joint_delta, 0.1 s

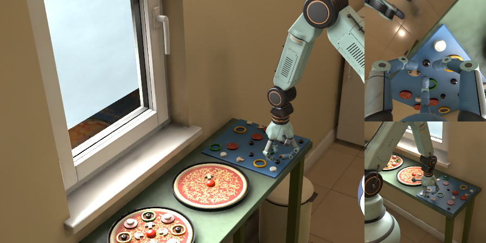R joints 12 34 123 6 16 -23, 376 -87 35, 1 0 -100, 100 8 1, 33, tips 0 -25 132, 21 12 132, -21 12 132. Torso joints 284. Base. Camera -81 1436 1097, 42 -76 -50, -89 -46 -5

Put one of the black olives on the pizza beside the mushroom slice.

R499500499494501506499t500500500i500500500m500500500 B500500500
